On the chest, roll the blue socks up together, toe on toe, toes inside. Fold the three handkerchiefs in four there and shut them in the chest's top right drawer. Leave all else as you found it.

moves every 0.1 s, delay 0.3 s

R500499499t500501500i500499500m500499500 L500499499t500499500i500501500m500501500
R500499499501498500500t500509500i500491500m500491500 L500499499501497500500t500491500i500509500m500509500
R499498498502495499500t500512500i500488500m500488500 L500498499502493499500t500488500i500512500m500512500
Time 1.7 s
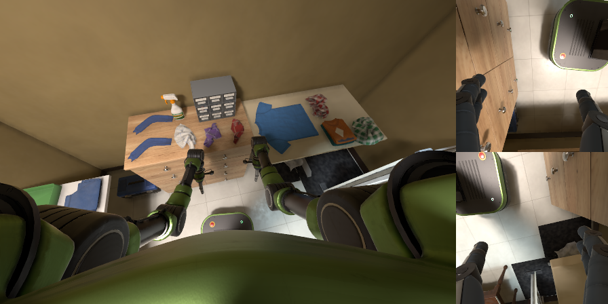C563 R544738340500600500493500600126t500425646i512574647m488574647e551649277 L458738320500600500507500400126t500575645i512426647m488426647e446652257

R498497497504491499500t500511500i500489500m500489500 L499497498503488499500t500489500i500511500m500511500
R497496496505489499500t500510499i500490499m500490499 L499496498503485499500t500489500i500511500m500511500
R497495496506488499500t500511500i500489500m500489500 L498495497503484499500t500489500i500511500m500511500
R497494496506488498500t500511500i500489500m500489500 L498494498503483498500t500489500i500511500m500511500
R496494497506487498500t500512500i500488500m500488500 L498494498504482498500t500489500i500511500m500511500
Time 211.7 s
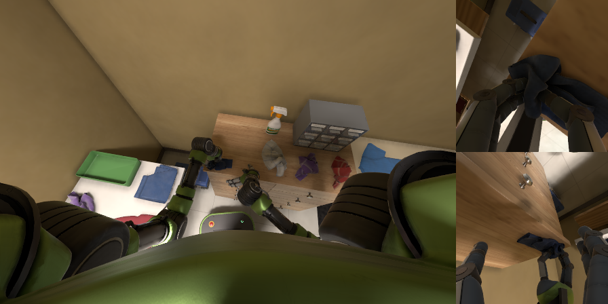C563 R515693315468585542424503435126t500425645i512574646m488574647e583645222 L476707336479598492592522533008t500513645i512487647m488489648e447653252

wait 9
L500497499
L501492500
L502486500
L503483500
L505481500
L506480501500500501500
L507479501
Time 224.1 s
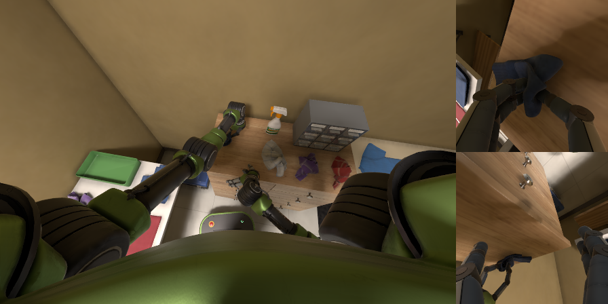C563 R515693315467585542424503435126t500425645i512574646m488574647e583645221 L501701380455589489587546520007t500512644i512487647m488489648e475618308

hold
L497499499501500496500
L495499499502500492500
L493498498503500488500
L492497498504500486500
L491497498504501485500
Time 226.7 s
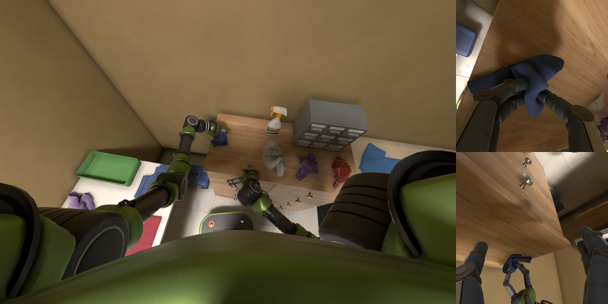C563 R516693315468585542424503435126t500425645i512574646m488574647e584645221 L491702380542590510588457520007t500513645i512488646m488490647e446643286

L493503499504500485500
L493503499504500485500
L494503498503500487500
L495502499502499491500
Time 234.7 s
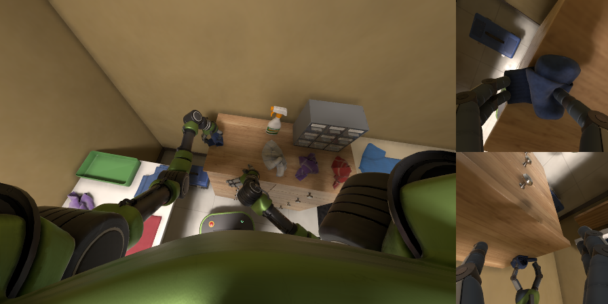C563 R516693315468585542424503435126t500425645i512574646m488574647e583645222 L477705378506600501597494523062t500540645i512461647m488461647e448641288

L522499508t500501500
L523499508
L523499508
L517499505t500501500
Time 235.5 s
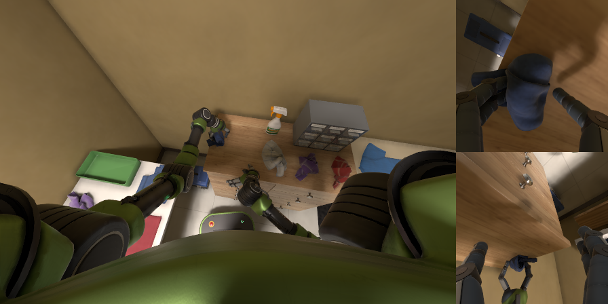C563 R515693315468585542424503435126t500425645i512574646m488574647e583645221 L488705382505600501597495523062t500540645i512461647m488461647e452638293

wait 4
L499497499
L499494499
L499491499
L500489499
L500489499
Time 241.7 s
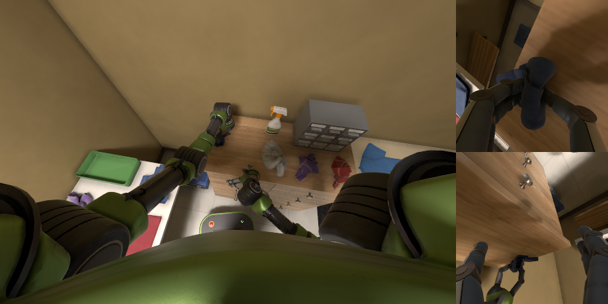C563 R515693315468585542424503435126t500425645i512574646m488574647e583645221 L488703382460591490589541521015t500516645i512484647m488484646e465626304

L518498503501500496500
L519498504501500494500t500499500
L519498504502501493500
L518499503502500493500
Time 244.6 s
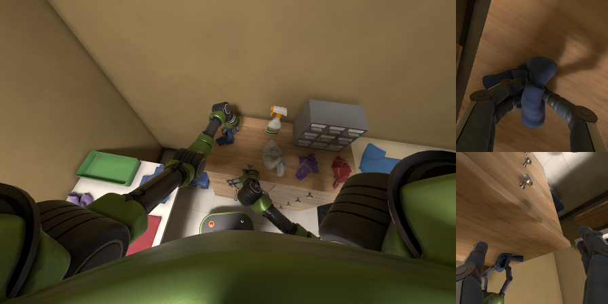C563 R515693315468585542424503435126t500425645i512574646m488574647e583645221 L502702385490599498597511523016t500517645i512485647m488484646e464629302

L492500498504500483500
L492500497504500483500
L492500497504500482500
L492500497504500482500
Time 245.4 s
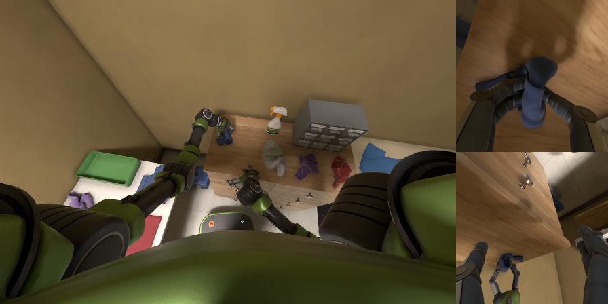C563 R515693315468585542424503435126t500425645i512574646m488574647e583645221 L499703385526597506594474522016t500517645i512485647m488485646e453637294

L493502497504500483500
L494502497504500484500
L494502498504500484500
L495501498504500485500
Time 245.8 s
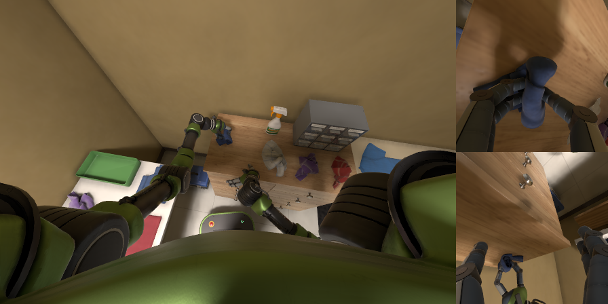C563 R516693315468585542424503435126t500425645i512574646m488574647e584645221 L497703384543590510587456520016t500517645i512485647m488485646e449639292

L495501498503500485500
L495502498503500486500
L496502498503500487500
L497501499
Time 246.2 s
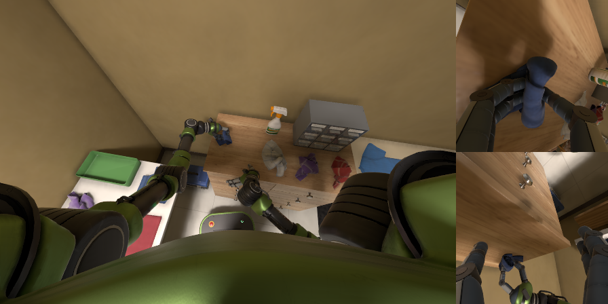C563 R516693315468585542424503435126t500425645i512574646m488574647e584645221 L496704384557581513579442518016t500517645i512485647m488485646e446639292

hold
L499499499
hold
hold
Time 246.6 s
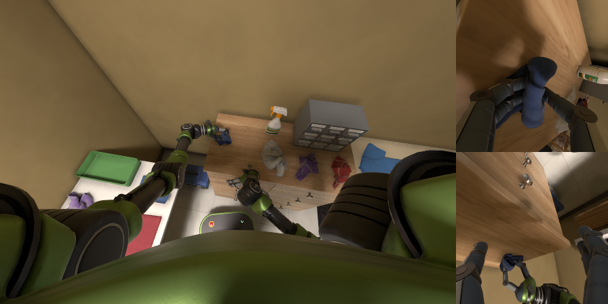C563 R516693315468585542424503435126t500425645i512574646m488574647e584645221 L495704384569571516569429516015t500517645i512485646m488485646e444637296

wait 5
L498498498498500507500t500499500
L496497498497500515500t500504501i500495501m500495501
L494496498495500521500t500514501i500485501m500485501
L493495497495500524500t500520500i500479500m500479500
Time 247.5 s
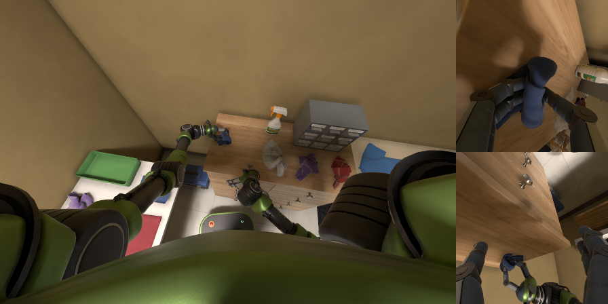C563 R516693315468585542424503435126t500425645i512574646m488574647e584645221 L494704384570570516568429516015t500517645i512485646m488485646e443636296

L492495498494500524500t500518499i500482499m500482499
L491496498495500524500t500510499i500489499
L490496498495499522500
L490498497496499519500
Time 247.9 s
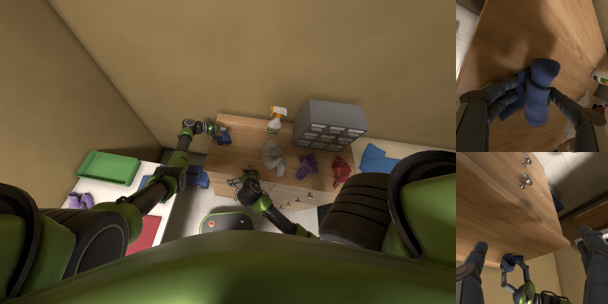C563 R516693315468585542424503435126t500425645i512574646m488574647e584645221 L492704383553584512582446519046t500533646i512470647m488469647e445639291

L490499497496499516500
L490500497497500514500
L490500497497500511500
L490499497498500509500
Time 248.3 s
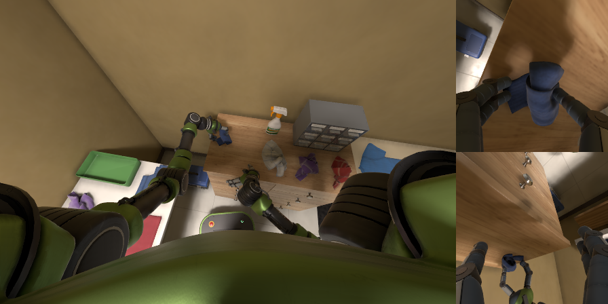C563 R515693315468585542424503435126t500425645i512574646m488574647e583645221 L489703382532594507592467521060t500539645i512462646m488462646e447640290

L490499497498500508500
L490499497499500507500
L490500497499500506500
L491500497499500504500
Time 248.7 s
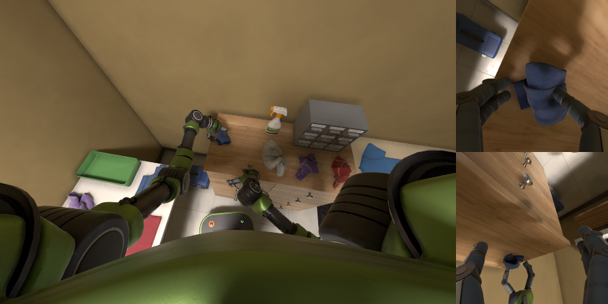C563 R515693315468585542424503435126t500425645i512574646m488574647e583645221 L485703382520598504595479522060t500539645i512462646m488462646e448640290

L492501497499500503500
L494501498499500503500
L495501498499500503500
L496501499499500503500
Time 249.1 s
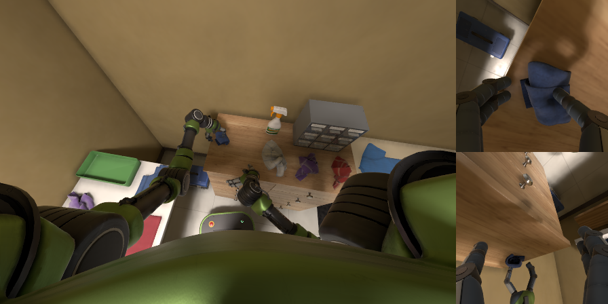C563 R516693315468585542424503435126t500425645i512574646m488574647e584645221 L483703381514599503596485523060t500539645i512462646m488462646e449640290

L498501499500500503500
L498501499500500503500t500499500
L499501499
hold
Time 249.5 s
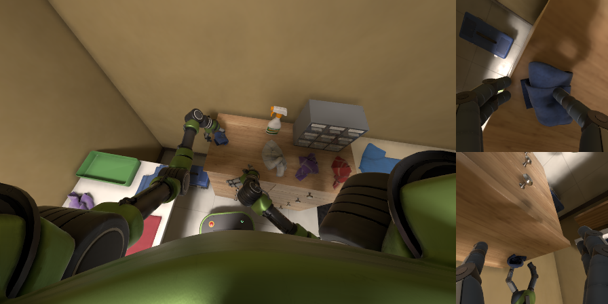C563 R516693315468585542424503435126t500425645i512574646m488574647e584645221 L481704381511599502597489523061t500540645i512462646m488462646e448640290

hold
hold
hold
hold
hold
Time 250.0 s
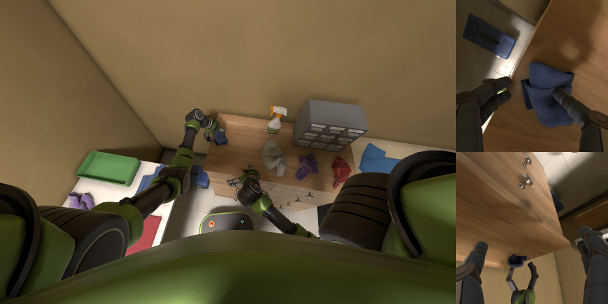C563 R515693315468585542424503435126t500425645i512574646m488574647e584645221 L480704381509600502597491523060t500539645i512462646m488462646e449640290

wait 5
L500496499
L500493499
L500489499
L499487498t500499500
L499486498
L499485499
L500485499t500501500
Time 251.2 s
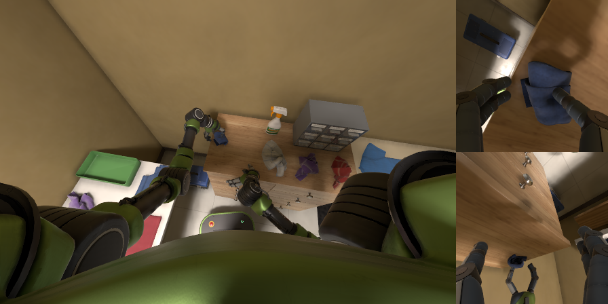C563 R516693315468585542424503435126t500425645i512574646m488574647e584645221 L481703381509600502597491523060t500539645i512462646m488462646e449640290

L500484499
L500485499
L500485499
L500487499
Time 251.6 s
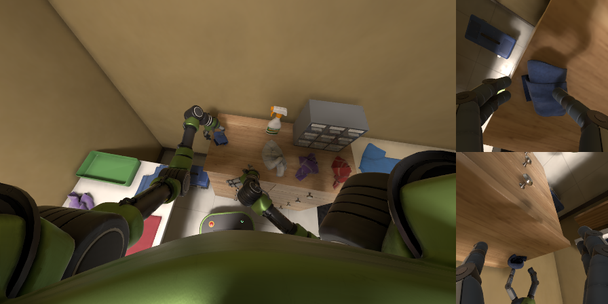C563 R516693315468585542424503435126t500425645i512574646m488574647e584645221 L480698381509600502597491523060t500539645i512462646m488462646e449640290

L500488499
L500491499
hold
hold
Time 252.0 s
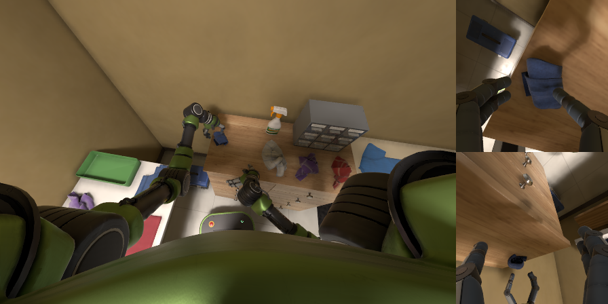C563 R516693315468585542424503435126t500425645i512574646m488574647e584645221 L481694381509600502597491523060t500539645i512462646m488462646e449640290

hold
hold
R500492501498500499500t500509500i500491500m500491500 L496491496500499501500t500495500i500505500m500505500
R500483503496501497500t500512500i500487500m500488500 L492482492499497502500
R501476506494501496500t500512500i500488500m500489500 L489474488499495503500t500499500i500501500m500501500
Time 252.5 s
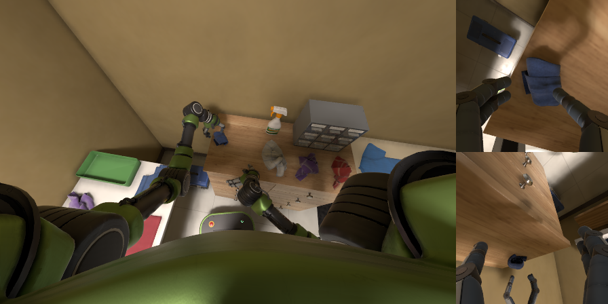C563 R516693315468585542424503435126t500425645i512574646m488574647e584645221 L481692381509600502597491523060t500539645i512462646m488462646e449640290

R501473508493501495500t500511500i500489500m500490500 L488471486499493503500t500493499i500505500m500505500
R501473510492501494500t500503500i500499500m500501500 L487470485499493503500t500499500i500501500m500501500
R501473512491501494500t500506501i500495501m500496501 L487471484499492503500t500491498i500507499m500507499
R501475514491501493500t500502500i500497500m500498500 L487473484498492504500t500501500i500499500m500500501
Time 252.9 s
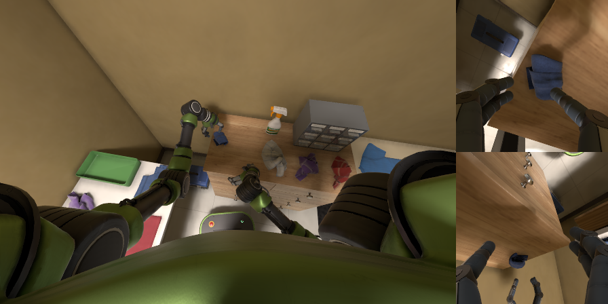C563 R516688316470587538424502435106t500438646i512560647m488562647e581646222 L478687379507600502596493526054t500536645i512465646m488465646e448641288

R502477516491501493500t500504499m500497499 L488476484498492504500i500499500m500499500
R502481518491502493500t500503499i500497499m500498499 L489480483498492504500t500504501
R502484520491502493500m500497500 L490484483499492503500m500499500
R501487523491502493500t500502500i500499500m500499500 L491487482500492502500
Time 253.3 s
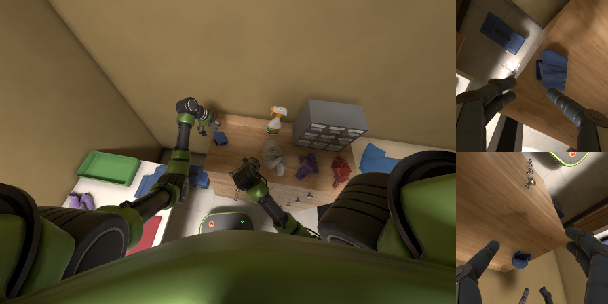C563 R517680320476592530423501436096t500443646i512555647m488558648e572649228 L474678374503600501594497534045t500531645i512469646m488469647e448643284

R500488526491501493500t500501500m500497500 L491489482500492501500
R499490529491501493500 L491490482500493500500
R499491532491501493500 L492491482500493500500
R498492534491501493500 L492493483500493500500
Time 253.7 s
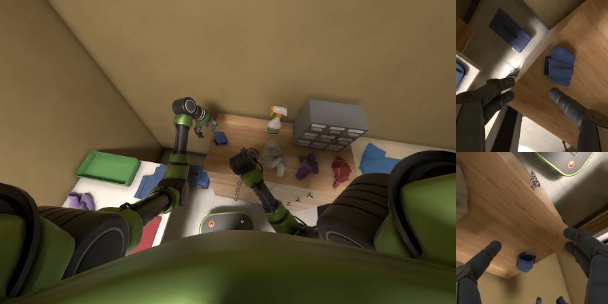C563 R517676327484596521422501437091t500446645i512553647m488556647e562653238 L471673369500600500591500542049t500534645i512468646m488467647e447645281

R498493535492501493500t500499500 L493494483500493500500
R497494536492501494500 L494495484499493500500
R497495536493501494500 L495496485500493500500
R497496535493501495500 L495497485500494500500
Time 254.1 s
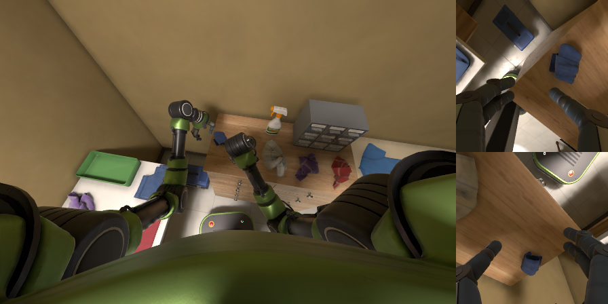C563 R517673335490599512422500438090t500446645i512553647m488554647e552654252 L469671364500600500588500548050t500534645i512468646m488467647e447647276

R497497533494501495500 L496498487500494500500
R498498523 L497498490
hold
hold
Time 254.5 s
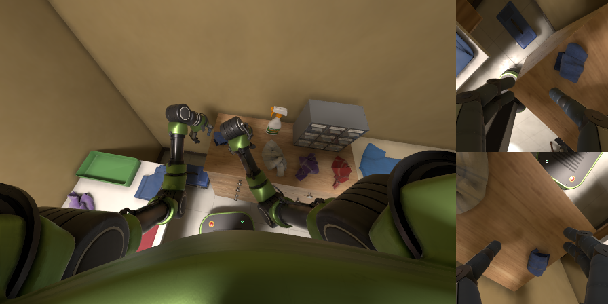C563 R517672347497600504421500439091t500446645i512553647m488554647e544652266 L467669360500600500584500555050t500534645i512468646m488467647e446649271

hold
hold
hold
hold
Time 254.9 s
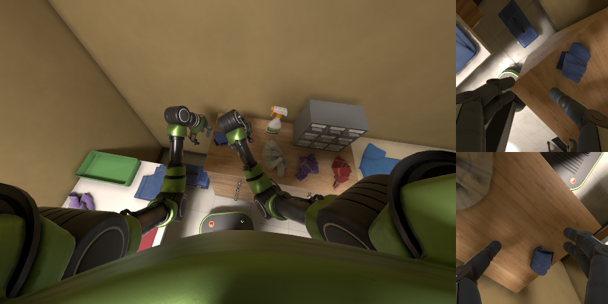C563 R516671352500600500421500439091t500446645i512553647m488554647e541650272 L466669357500600500582500558050t500534645i512468646m488467647e446650269

hold
L501500499
L501500500
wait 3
B500499499
B499493490
